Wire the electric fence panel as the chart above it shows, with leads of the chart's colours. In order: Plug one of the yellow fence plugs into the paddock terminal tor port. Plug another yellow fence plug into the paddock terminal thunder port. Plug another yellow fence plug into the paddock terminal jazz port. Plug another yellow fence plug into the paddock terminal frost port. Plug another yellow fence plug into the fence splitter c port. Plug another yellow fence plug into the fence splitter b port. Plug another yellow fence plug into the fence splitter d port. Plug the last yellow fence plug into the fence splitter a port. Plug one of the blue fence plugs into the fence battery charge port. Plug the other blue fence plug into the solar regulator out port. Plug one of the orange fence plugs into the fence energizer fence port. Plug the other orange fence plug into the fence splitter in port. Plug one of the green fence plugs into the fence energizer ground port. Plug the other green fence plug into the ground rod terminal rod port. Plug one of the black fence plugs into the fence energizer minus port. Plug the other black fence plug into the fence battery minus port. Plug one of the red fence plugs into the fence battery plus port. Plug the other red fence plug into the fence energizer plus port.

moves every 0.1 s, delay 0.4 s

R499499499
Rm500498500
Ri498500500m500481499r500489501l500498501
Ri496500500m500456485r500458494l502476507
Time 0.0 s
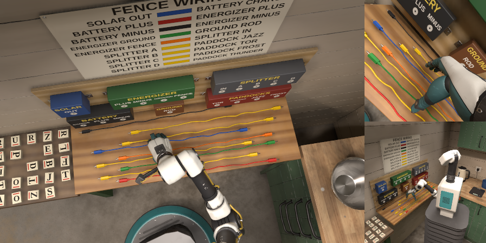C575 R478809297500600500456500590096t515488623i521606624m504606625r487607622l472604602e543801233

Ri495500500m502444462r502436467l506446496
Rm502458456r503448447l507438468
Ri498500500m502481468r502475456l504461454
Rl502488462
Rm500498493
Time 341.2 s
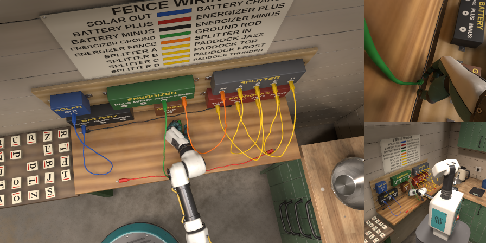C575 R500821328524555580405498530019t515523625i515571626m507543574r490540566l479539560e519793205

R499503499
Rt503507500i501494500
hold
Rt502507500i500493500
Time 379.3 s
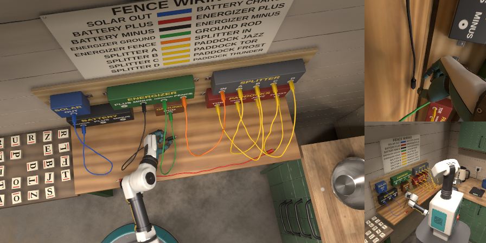C575 R486816314569555548444498583014t515526625i515567625m507544575r490540566l479539559e480804196

R501507500
R500511499
R499512499
R499511499
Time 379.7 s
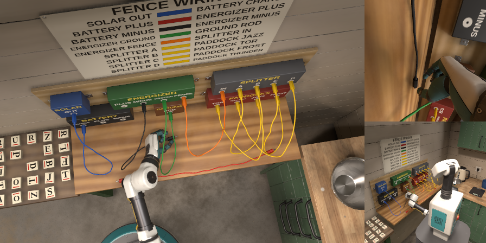C575 R488818314569555547444500583014t515526625i515567625m507544575r490540566l479539559e482804197

R499506499
Rt501501500
hold
Rt502507500i501495500
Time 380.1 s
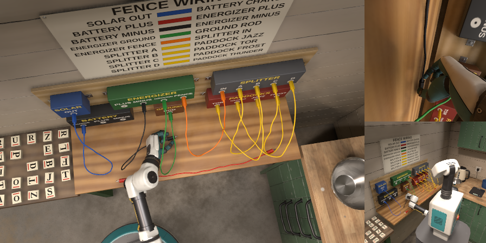C575 R488822314569554547444500583014t514526625i515567625m507544575r490540566l479539559e482805196

R499503499t502506500
Rt502506500i501494500
Rt501506500i501493500
Rt501506500i501492500
Rt501506499i501491499
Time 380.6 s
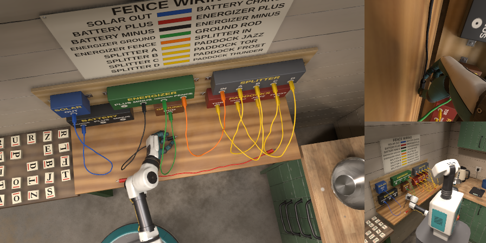C575 R488822314569554548444499583012t513528625i515567626m507544575r490540566l479539559e482805196

Rt501506500i501489499
Rt501501500
R501504498t501507498i502486496m500500499r500500499
Rt503515494i504480492m500500497r500500497l501500498
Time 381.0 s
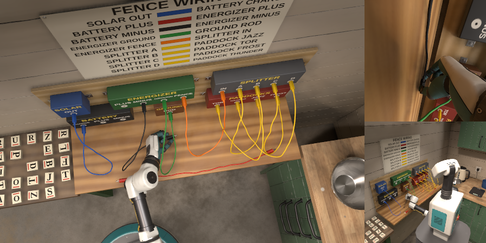C575 R488822315569554548444499583004t514535625i515564627m507544575r490540566l479539559e482805196

Rt503522491i505475489
Rm500500497r500500497l501500497
Ri504476491m500500497r500500497l501500497
Rm500500497
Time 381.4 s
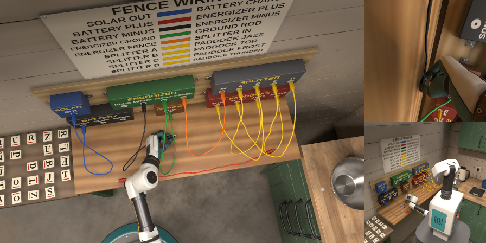C575 R488822315569554548444499583002t514536625i515562627m507544574r490540566l479539559e482805196

Rm500500497r499500497l500500498
Rm500500497r499500497l500500498
hold
Rm500500497r500501497l500501498
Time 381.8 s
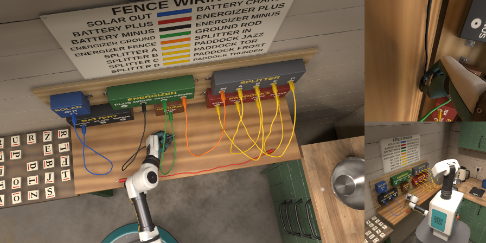C575 R488822315569554548444499583000t515537624i516560626m507544570r491540562l480539556e482804196

R500503498
R500501498m500500497l500501498
R499498498
R498494496498500500500m500501498r500501499l500501499
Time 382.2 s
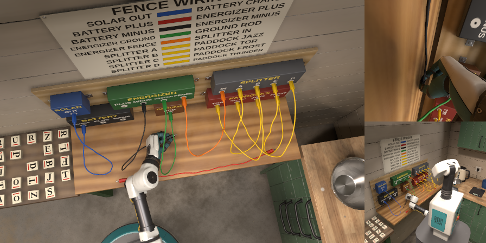C575 R488822315569554548444498583000t515537624i517560627m507544567r490540559l479539553e482804196

R493486490499497500500
R486476484499493501500t503518493i501480492r500501499l500501499
R481466479498489503500t502512496i499486495r500501499
R480458477496486505500t502510497i499488496
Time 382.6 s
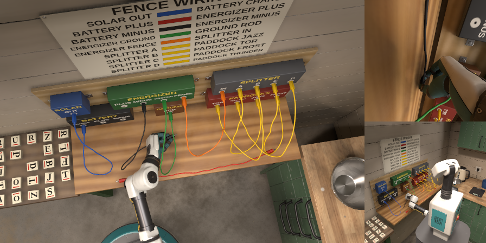C575 R488821314569555547444500583000t515537624i518560627m507544564r490541557l478540551e482805196

R481454475495484506500t501512496r499502499
R482453475494484505500t501515495i502486495
R485452474494484503500t501517494i503484494
R488450473493484502500t501519493i503482493
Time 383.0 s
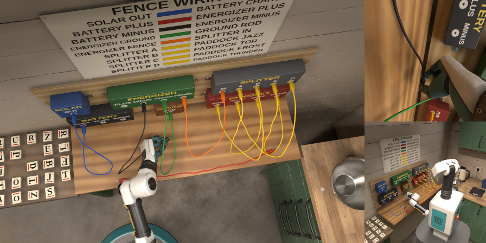C575 R481809307560559555433500574002t516536625i515559626m507545563r490542556l478541551e480806191

R491451472493485499500t501521492i504481493
R493453473494485496500t501522492i504477491
R494457476495485494500
R493463482496485494500
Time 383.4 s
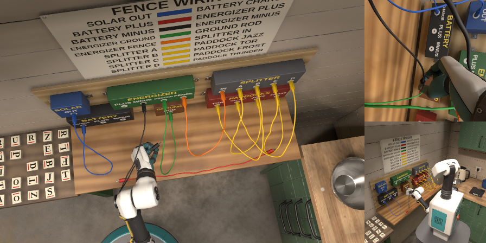C575 R475790296543566562417501556001t516536625i516559626m507545563r490543555l478541550e481805195

R488470490498484493500
R484478498501484492500
R480486506503484492500t501519493i500481492
R478492511504484493500t500513496i499487495
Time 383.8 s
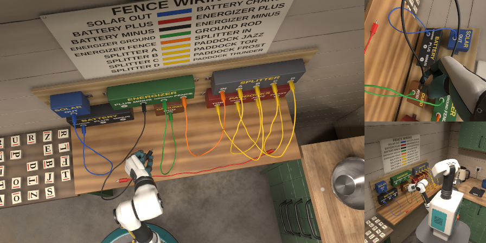C575 R471771286532567567406512533001t516535625i519558626m507545563r490543555l478541550e482801207

R477497514505483493500t501511497i500489496
R479503515505483493500t500512496i502487496
R481511516504482493500t500512496i502488496
R484517517502482493500t500514495i502487495
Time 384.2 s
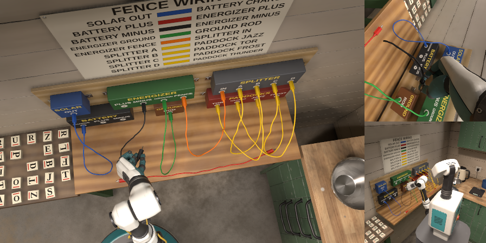C575 R464766288524561575403521514002t515535625i516558626m507545563r490543555l478541550e475797214

R486525518501483494500t500513496i502487496
R488530519500483494500t500512496i502489496
R490535519500485493500t500514496i503487496
R491537519501488493500t500516495i503484494
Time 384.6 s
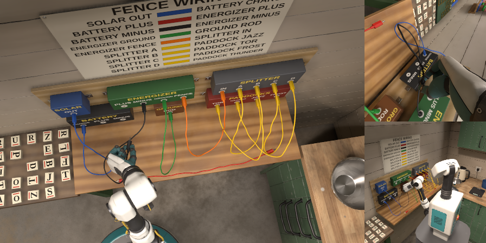C575 R456770295509555583405531490002t515534625i516558626m507545563r490543555l478541550e476796215

R491539518502492493500t502518494i503483493
R491537518503496493500t502520493i502481492
R492529521503500494500t503522492i503479491
R493520523503502496500t502523491i503479491
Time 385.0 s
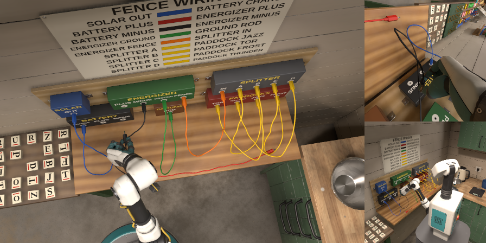C575 R451787305496554584414541470002t515535625i517558626m507545563r490543555l478541550e480797214

R496509516
hold
Rt502520493i503482493
Rt501513496i502487496
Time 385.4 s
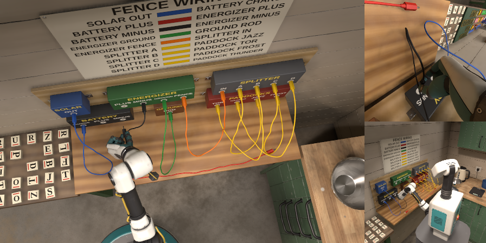C575 R447799314500551586417548471001t515535625i516557626m507545563r490543555l478541550e474797213

Rt501511497i502489497
hold
hold
R497498501500502500500t501513496
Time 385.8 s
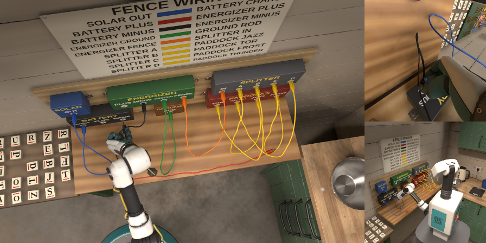C575 R448799315500551586417548471002t515535625i516558626m507545563r490543555l478541550e474797214

R496497503500503500500
R497497504
R498497504501501500500
R499498503
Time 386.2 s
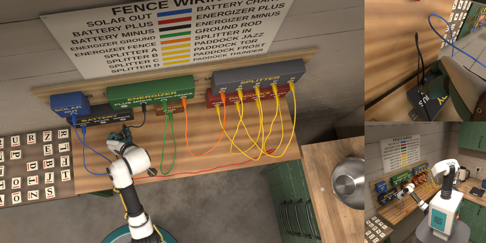C575 R447799315501551586417548472002t515534625i516558626m507545563r490543555l478541550e473797214

R499499503
R499498503
R499498503
R499498503
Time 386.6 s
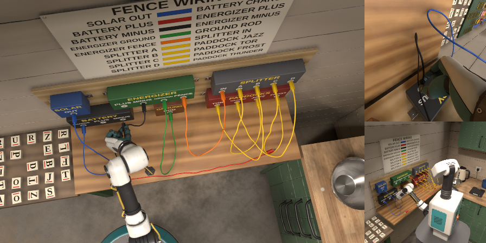C575 R446799317502551586416548474002t515534625i516558626m507545563r490543555l478541550e472796215

R499498503t501515496i502486495
Rt501517495i502484494
Rt502518494i503482493
R499499501t502521492i504480492
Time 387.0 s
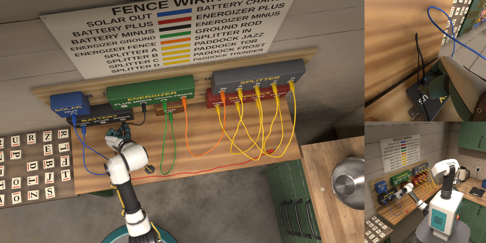C575 R446799319502551586416548474002t515534625i516558626m507545563r490543555l478541550e472795216

Rt502523491i504478491
Rt501523491
R499499499
Ri503477490
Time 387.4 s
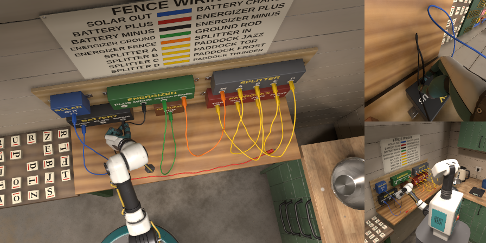C575 R446799319502551586416548474001t516535625i519557626m507545563r490543555l478541550e472795217

hold
Rt503527489i505473488r500500501
R498498504t505537481i508464479l500500501
R498498508t505538480i508462478
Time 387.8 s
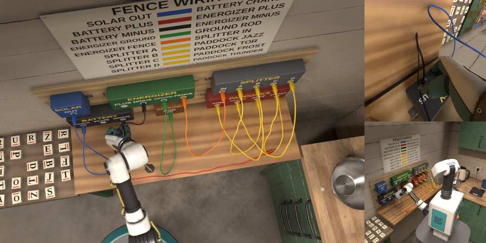C575 R446799319502551586416548474001t515536625i516558626m507545563r490543555l478541550e472795217

R498498509
R498498510t504538480r500500499
R498498511
R498499510
R498499510
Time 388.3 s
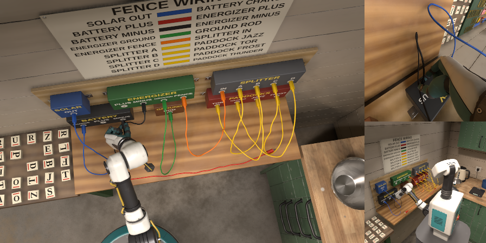C575 R446799320502551586416548474000t517536625i516557626m507545563r490543556l478541551e471794218

hold
hold
R499499505t501531485i506468483l501500499
R499499501t500525490i504474489
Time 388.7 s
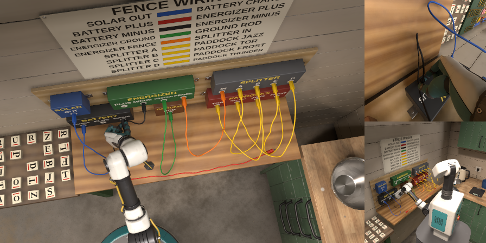C575 R446799321502551586416548474000t517536625i516557626m507545563r490543556l478541551e471793219

R499499500t500521492i504478491
R499499499t500518494i503481493
R499499498t499516495i503483494
Rt500514496i503485495
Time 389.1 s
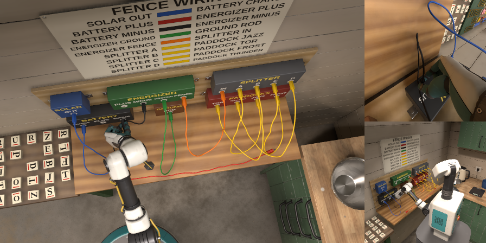C575 R446799321502551586416548474000t517536625i517558626m507545563r490543556l478541550e471794219

R500499498t500514496i502486495
Rt499510497i501490497l500500501
Rt499509497i501491497m500500501r500500501
Rt499508498i501492498m500499503r500499503l501499502
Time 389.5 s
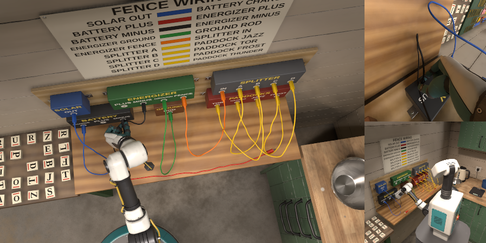C575 R446799321502551586416548474001t517535625i517558626m507545563r490543556l478541550e471794218

Rl501499503
Rm500499503r500499503
R499498499
R499498500t499504498i500496498m500500502r500500502l500500502
R499498501t499497499i499503499m500499504r500500503
Rt499493499i499508499m500498505r500498506l501498503
R499498500t499492499i499508499r500498504l501498503
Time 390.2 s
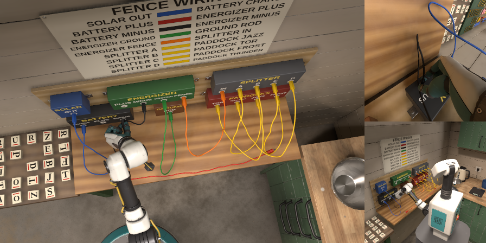C575 R446799321502551586416548474001t516535625i516559627m507544567r490542559l478540554e472794218

Rm500500502r500499503l501499503
R499496497t500497500m500501502r500500502
R497488486500500501500
R495479474500500503500l500500501
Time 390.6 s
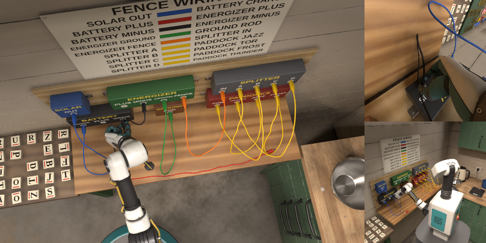C575 R446799321502551586416548474009t515530624i515564626m507542572r490540564l479539557e471794218

R494469465499499507500m499501501
R495463462499498511500i500499500
R498464461499496513500
R501470460498495513500
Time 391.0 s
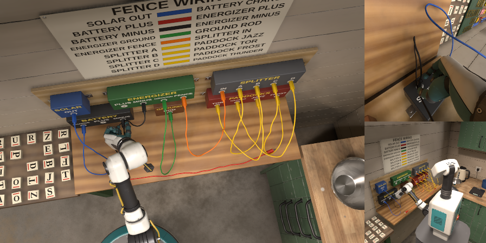C575 R445795316501551586415546474014t515526624i515567625m507543573r490540566l479539559e471795216

R503482459497494511500
R505494458497493509500
R507507456496491507500
R509516455495489505500t500495500i500505500
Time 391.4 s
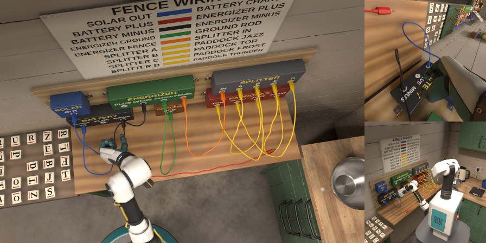C575 R445780298487552585410529468014t515526624i515567625m506543574r490540566l479539559e478798212

R509525457495487504500
R509530461495486504500t500495500i500505500
R507534469495485505500
R504535479495484505500
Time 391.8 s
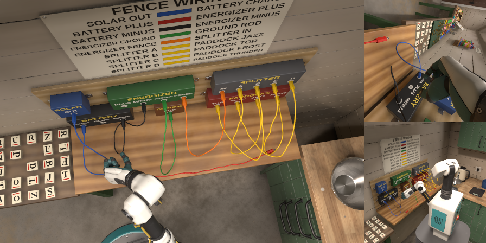C575 R448783283474554580412520458015t515526624i515568625m506543574r490540566l479539559e503801202

R501537492496484505500
R499538502496483506500
R497539509496482507500
R495536512496483506500
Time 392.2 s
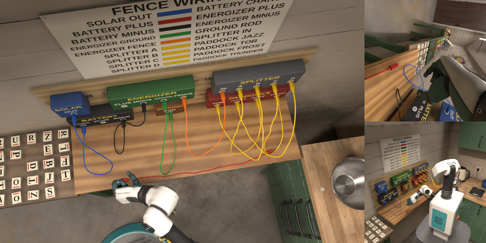C575 R451799269453557567423510437022t515521624i515573625m506544574r490540566l479539559e532791192

R496522508498489504500
R497507502499495501500
hold
R499498499500500500500
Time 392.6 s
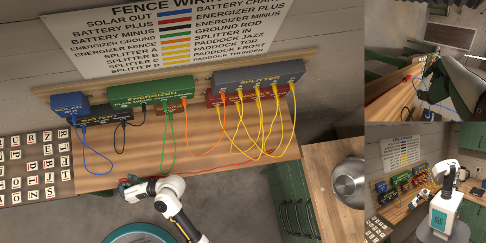C575 R449813271435556552438501421022t515521624i515573625m506544574r490540566l479539559e527793196

hold
hold
hold
hold
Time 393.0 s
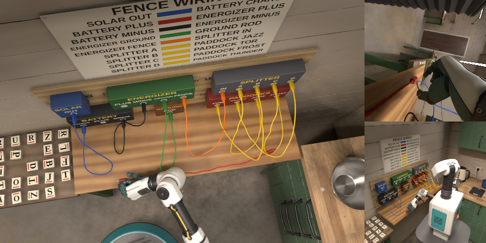C575 R449815271432555548442500419022t515521624i515573625m506544574r490540566l479539559e524794197

hold
R499499500
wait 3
R499506500
R499513499
R499516499
R499513499
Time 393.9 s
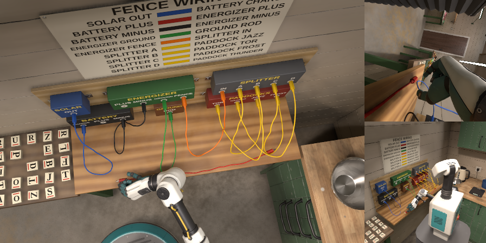C575 R449815272432555549442500419022t515521624i515573625m506544574r490540566l479539559e524794197

R499508501
R499503503
R499500508
R498499512
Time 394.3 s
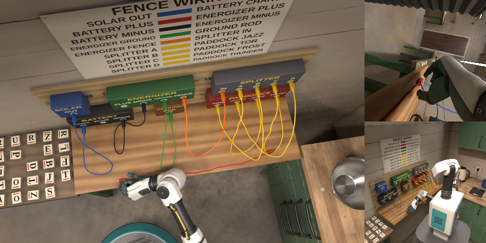C575 R449821272432555549442500419022t515521624i515573625m506544574r490540566l479539559e522796196

R498499515t501500500
R498499514
R499498507
R499498499
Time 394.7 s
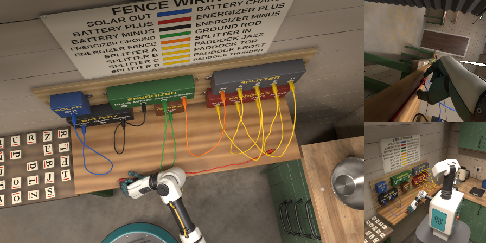C575 R448822275432555549442499419022t514521624i515573625m506544574r490540566l479539559e519796198

R500498496
hold
hold
hold
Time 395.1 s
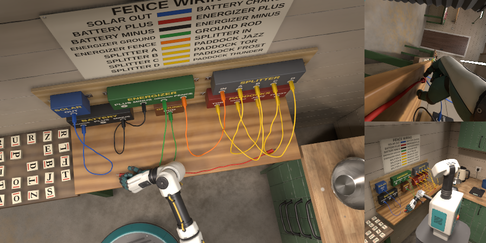C575 R448822278432555549442499419022t515521624i515573625m506544574r490540566l479539559e517796201

R497498500500497500500t500504500i500495500
R495498500500494500500t500505499i500495499r500500499
R496502500500495500500t500504500i500496500
R498506500t500506499i500494499
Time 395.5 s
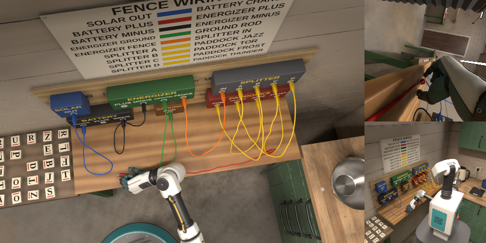C575 R448822277432555549442500419022t515521624i515573625m506544574r490540566l479539559e517796200

Rt500500501i500499501
R500504499t502505499i502494499m500500499
Rt502513497i502486496m500500497r500500497l501501498
Rt503520495i503480494
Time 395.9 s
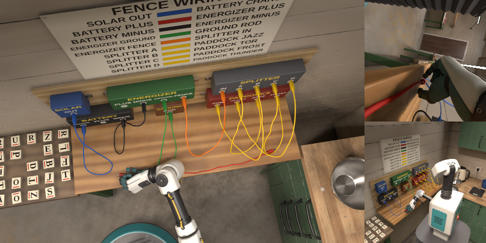C575 R447822277429554545447499415015t514526624i515568625m506543574r490540566l479539559e515796203

Rt503516495m500500497r500500497l501501497
Rt502510497i503482495m500500497r500500497l501500497
Rm500500497
Rt501509497i503482494m500500497r500500497l500500498
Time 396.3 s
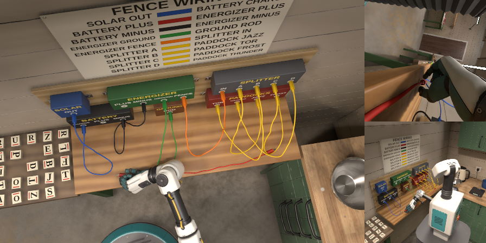C575 R447822277428554544447499415002t515537622i515564624m506543571r490540563l479539557e515796203

Rt501510497i503481494m500500497r500500497l500500498
Rm500500497l500500498
Rt501511497m500500497r500501497l500501498
Ri504480493
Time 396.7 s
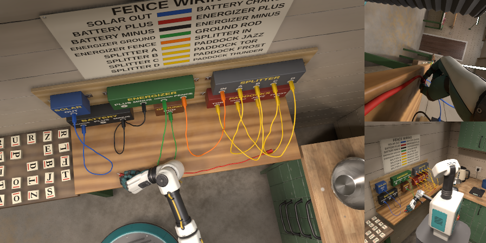C575 R447822277428554544447499415001t515537622i515563625m506543568r490540561l479539555e515796203

Rt502512496m500501498l500501499
Ri504479493r499501499l500501499
hold
hold
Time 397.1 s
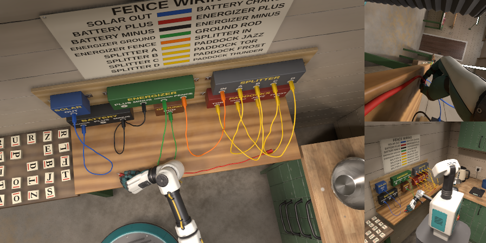C575 R447822277428554544447499415001t515538622i515563625m506544564r490541557l479541552e515796203

Rr500502499
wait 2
R501505505500502498500
R502505508500504498500
R502505510500505498500
R502505510500505498500
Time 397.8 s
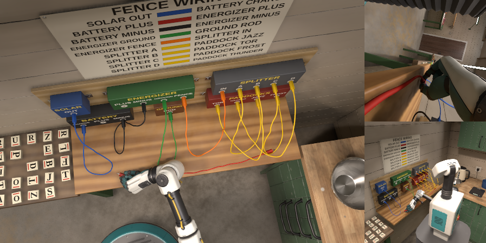C575 R447822277428554544447499415001t515538622i515563626m506544563r490543556l478541551e515796203

R502505510500504498500
R502504510500504499500
R501502508
R500500505500502498500
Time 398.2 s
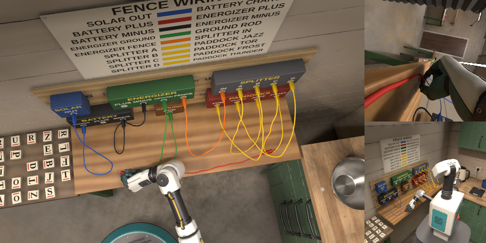C575 R448822280431554548443499418001t515538622i515563626m506544563r490543556l478541551e515796203

R500497502t500511496i503478492m500501500
R500494501
R499494500
Rt500509498i502487496
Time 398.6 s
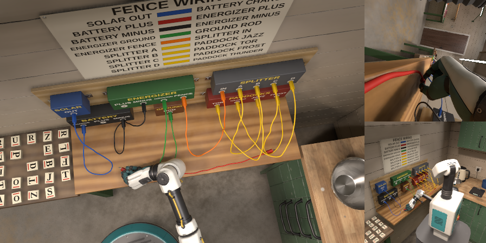C575 R448822282433554550440499420001t516538622i516563626m506544563r490543556l478541551e515796204

Rt499504499i501493497l500501499
Ri501493498
Rt500506499
Rt500507498
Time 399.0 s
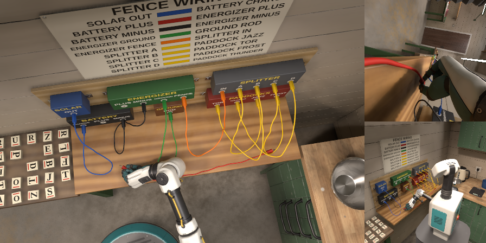C575 R448821283433555550440500420002t515535623i516560625m506545563r490543556l478541551e515796204

hold
hold
R491498500i501491497
R482498500
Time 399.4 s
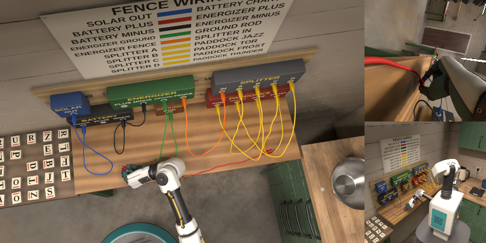C575 R448821283433555550439500420003t515535624i516560625m506545563r490543556l478542550e515796204

R476499501
R476501501
R485502500
R495502499t500506499i501494499
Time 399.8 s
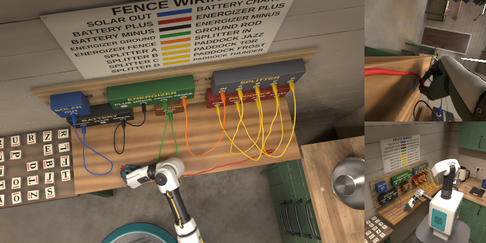C575 R444821283433555550440500420003t515535624i516560625m506545563r490543556l478542550e512797204

R500502499t500502500i500498500
Rt500499500i500501500
Rt501496500i500503499
Rt501495500i500504499
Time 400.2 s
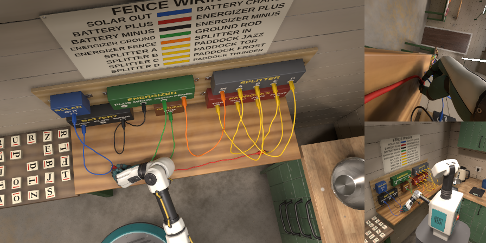C575 R439822283433555550440500420003t515535624i516560625m506545563r490543556l478542550e505799204

hold
hold
hold
hold
